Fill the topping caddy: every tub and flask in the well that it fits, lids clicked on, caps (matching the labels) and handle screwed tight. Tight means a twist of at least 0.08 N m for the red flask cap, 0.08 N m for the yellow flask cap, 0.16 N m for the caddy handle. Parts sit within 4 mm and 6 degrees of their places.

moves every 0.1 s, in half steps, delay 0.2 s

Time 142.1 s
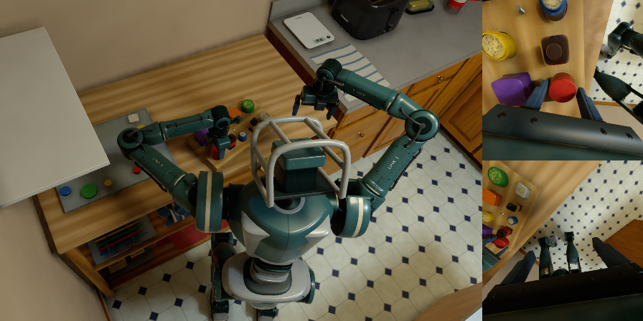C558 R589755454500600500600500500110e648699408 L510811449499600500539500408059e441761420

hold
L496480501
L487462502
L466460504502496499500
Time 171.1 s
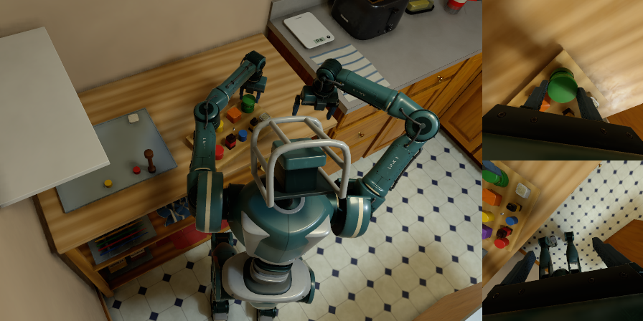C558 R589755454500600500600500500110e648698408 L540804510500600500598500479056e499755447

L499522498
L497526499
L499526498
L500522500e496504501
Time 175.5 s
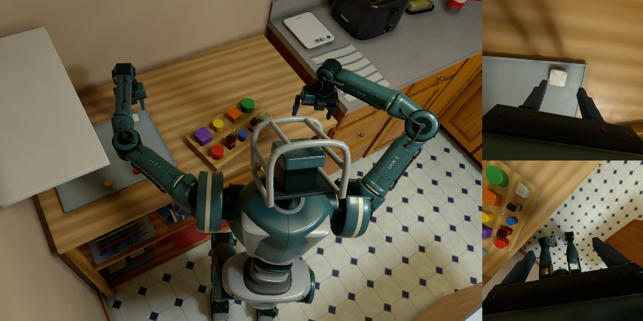C558 R589755454500600500600500500110e648699408 L423810490501600500593499537058e438757416

hold
hold
L502514499500500500494
L501530497
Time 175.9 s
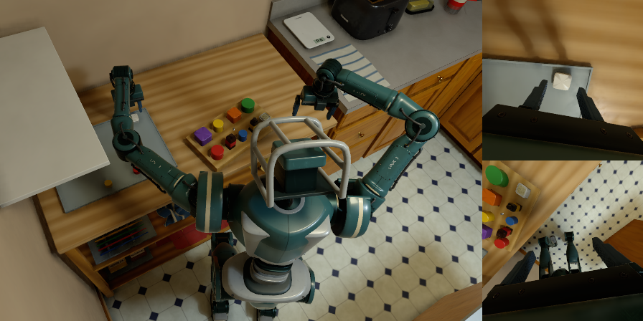C558 R589755454500600500600500500110e648699408 L422812490500600500593500537058e438758416

L501536497500498500500
L502536499
L502528499
L502520499
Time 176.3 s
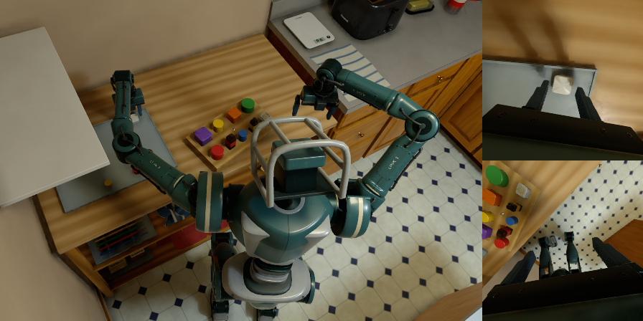C558 R589755454500600500600500500110e648699408 L422818489500600500592500538052e438761416

L500510500
hold
hold
L500500500501500502460
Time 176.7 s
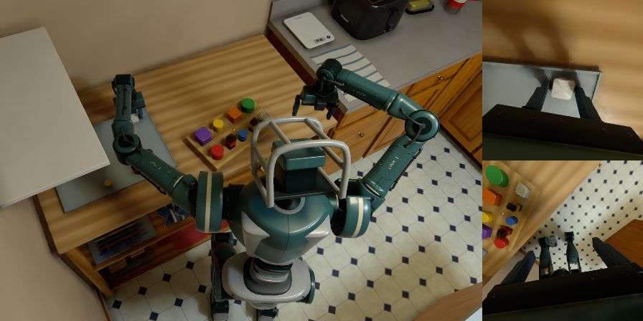C558 R589755454500600500600500500110e648699408 L422822489500600500592500538052e438762416

L500500500501500502460
L500500500500500500460
L500500500500500500490
L500500500500500500490
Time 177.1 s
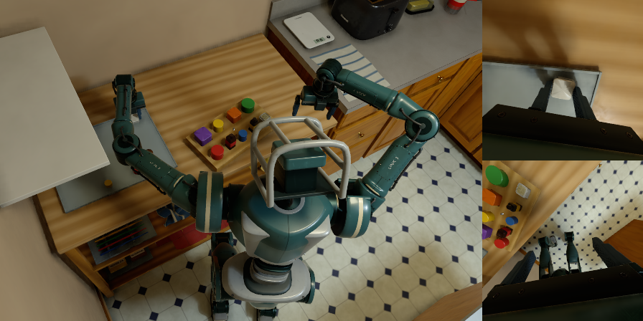C558 R589755454500600500600500500110e648699408 L422822489500600501592500538040e437762415

L500500500500500500490
hold
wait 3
L516476501
L537454501
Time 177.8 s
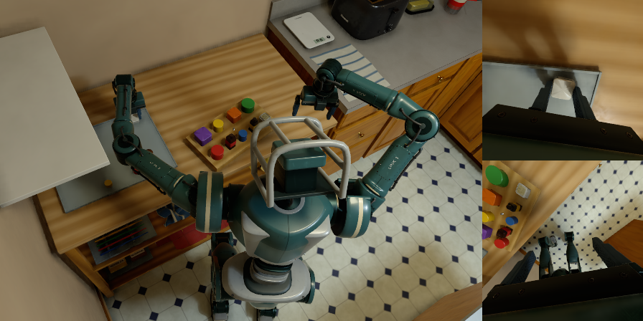C558 R589755454500600500600500500110e648699408 L422822489500600500592500538040e437762415

L566452500498496501500
L589462502499492498500e498482501
L602472503499492498500
L606480502499492498500
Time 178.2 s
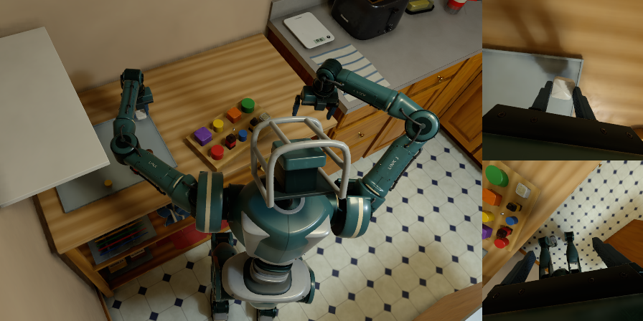C558 R589755454500600500600500500110e648699408 L433813490499600500592501540040e437760414

L609484502499492498500
L609484502499492498500
L607482504499490498500
L607482504500490500500e527490532
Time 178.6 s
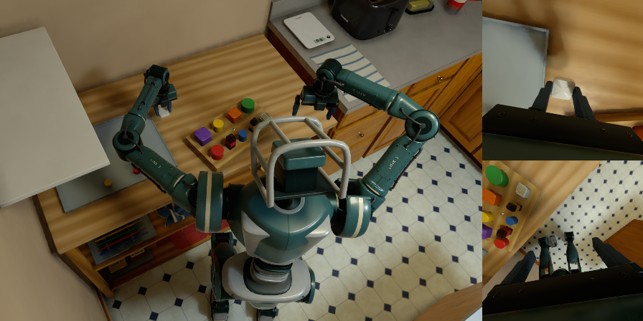C558 R589755454500600500600500500110e648698408 L456809490499600500589501546040e438758417

L607484504500492500500e531490537
L607484504499492498500e538494537
L607482504499492498500e543494541
L607482504502492499500e547490540
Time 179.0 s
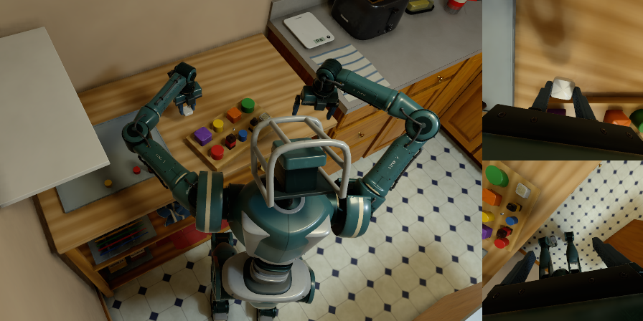C558 R589755454500600500600500500110e648698408 L477805491499600500586501551040e444757424

Re501500502 L606484502500492500500e553490541
L606484502499492498500e561490543
L607482504499492498500
L607482504500490500500
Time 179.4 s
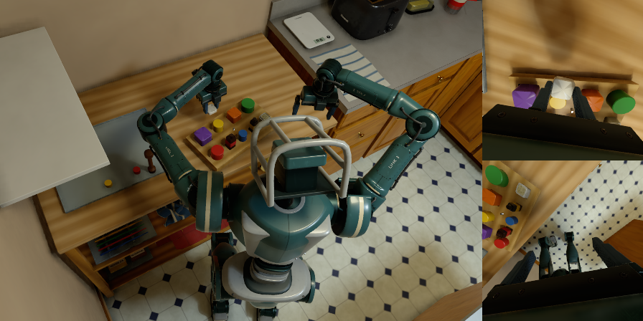C558 R589755454500600500600500500110e648698408 L501802492499600500582501557040e455755433

L607482504502490499500
L607484504502492499500
L607486504500492500500
L604490503500492500500e588488522
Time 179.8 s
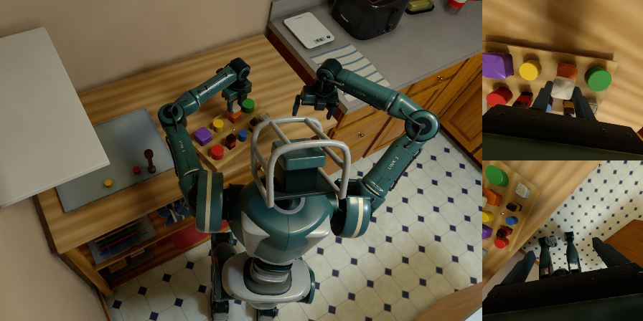C558 R589755454500600500600500501110e648699408 L524798493500600500578500562040e471753442

L602508503502492499500e587490517
L592528502502494499500
L564542502
L536544502
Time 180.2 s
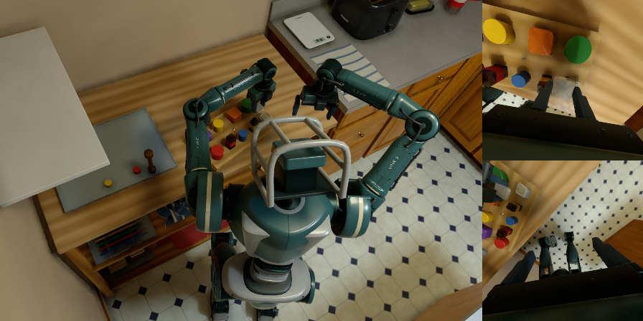C558 R589755454500600500600500500110e648699408 L550797494499600500574501568040e490751447

L513528501
hold
hold
hold
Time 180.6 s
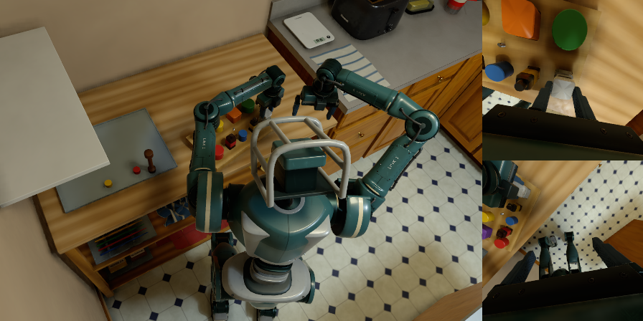C558 R589755454500600500600500500110e648699408 L557805494500600500573500568040e499755447

L501510502499498498500
L499520503
L501524502500498500500
L500524500
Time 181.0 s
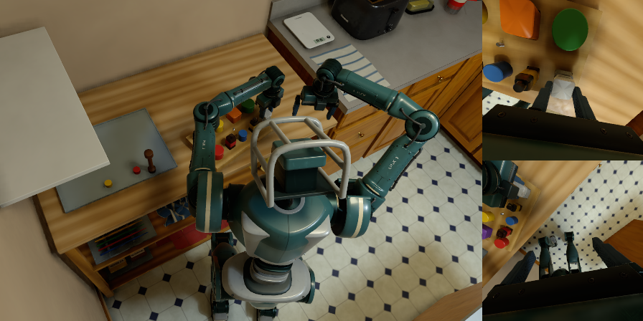C558 R589755454500600500600500500110e648699408 L557806494500600500573500569040e498756447

L500520500
L498516501
L500518500
L500522500
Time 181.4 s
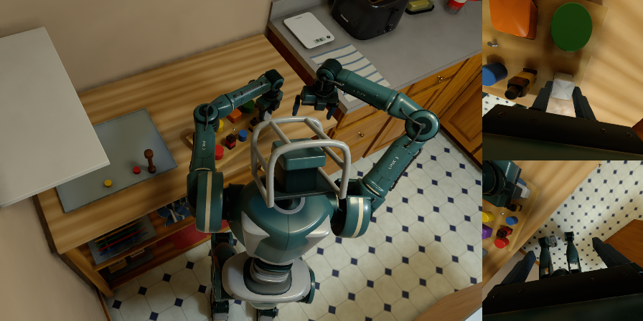C558 R589755454500600500600500500110e648699408 L557810494500600500572500569040e499758447

hold
hold
L500512500
L500504500497500499510
L500502500497500499508
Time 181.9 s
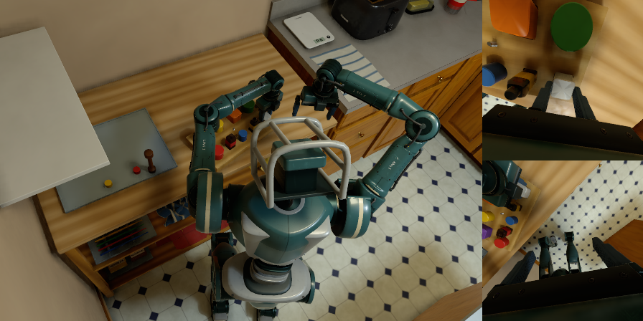C558 R589755454500600500600500500110e648699408 L557810494500600501572500569040e499758447

hold
hold
L500496500
L500476500
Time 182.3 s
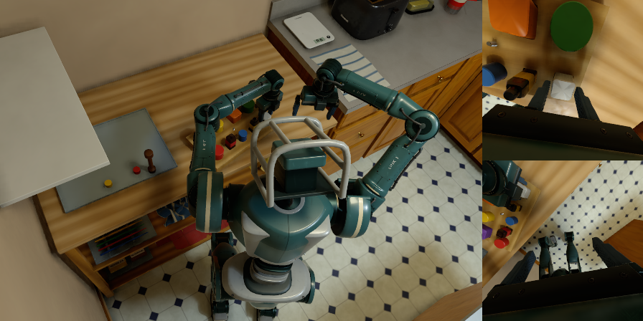C558 R589755454500600500600500500110e648699408 L557811494500600500572501569048e499758447

L500454500
L500444500
L500448500
L500468500e502478499
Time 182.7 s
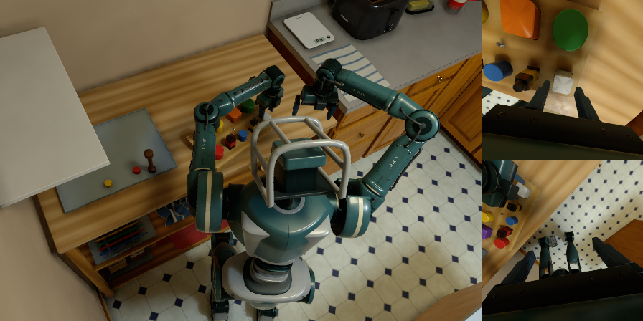C558 R589755454500600500600500500110e648699408 L557804494500600500572500569048e499756447

L500490500
hold
hold
hold
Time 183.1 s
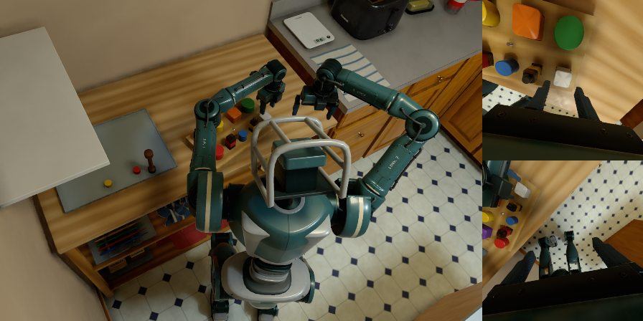C558 R589755454500600500600500500110e648698408 L557798494500600500572500569048e499752447

B501498502
B503493506
B505487510
B507482514
B510478517
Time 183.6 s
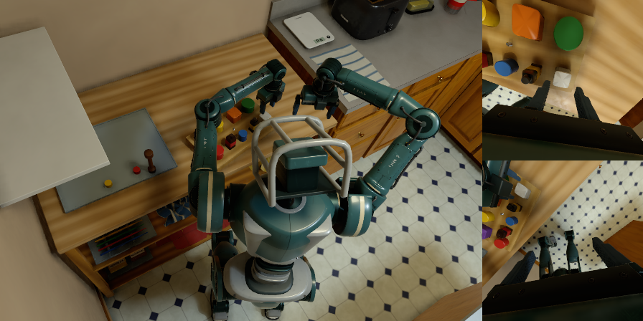C558 R589755455500600500600500502110e649698409 L557798495500600500571500570048e500752447

B512474520
B513470523
B513468526
B514466528
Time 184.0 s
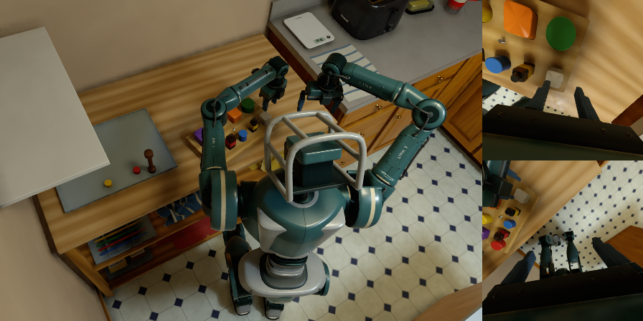C558 R594755462500600500600500507110e656698418 L560798499500600500567500574048e505752448

B515465528
B516465528
B516465528
B515466527
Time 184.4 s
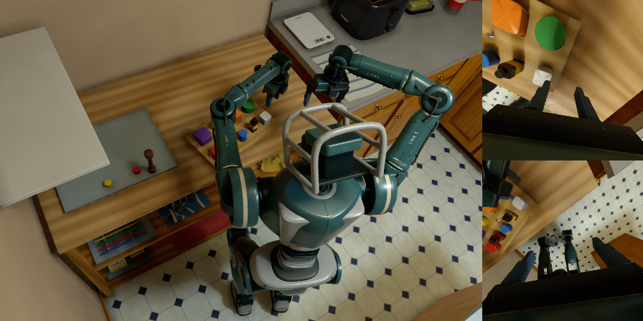C558 R600755471500600500599500516110e665698432 L563798506500600500561500579048e512752450

B514468526
B513470524
B511474521
B509478517
